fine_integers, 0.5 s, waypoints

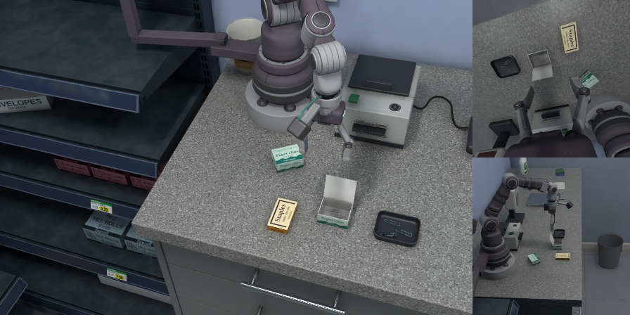R 254 146 1059, -1 0 -100, -1 -100 0, 60. Camera 900 276 1733, -63 -29 -72, -33 94 -8
25411,14573,105945,-31370,98,98,5994

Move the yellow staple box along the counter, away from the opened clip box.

30191,8241,94599,-31398,111,39,5998
